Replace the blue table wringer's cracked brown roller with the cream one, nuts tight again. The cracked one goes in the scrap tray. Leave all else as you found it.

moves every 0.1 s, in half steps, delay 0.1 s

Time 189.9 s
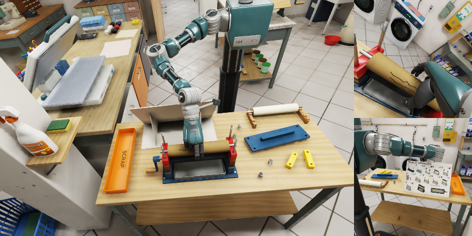C544 R508658363500600500503500400071t515504624i524590625m506590625r490540566l479539559e471601462

Rt500513500i500488500m500488500
Rt500511500i500488500m500488500
Rt500504500i500498500m500498500
Rt501518497i499492499m500493498r500500498l500500498
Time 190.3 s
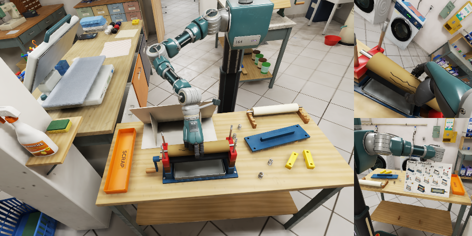C544 R508658363500600500503500400046t515516624i524578626m506578625r490540566l479539559e471601462

Rt503534490i498485497m500486495r500500497
R503498503t504539486i498480495m500482493l501500497
R502490502t504538487m499482494r500500497
R504476501t504540485i498477494m499478493r500500497l501501498
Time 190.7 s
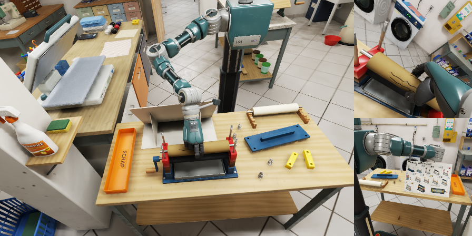C544 R508658363500600500503500400043t515519624i523577625m506577625r490540564l479539558e471601462

R504462501l500500498
R502448502t504539486i498478495m500479494r500500497l500500498e497476497
R501434504t503536488i499480496m500481495l500500498
R502420502t502533490i499482496m499483495r499501497l500501498
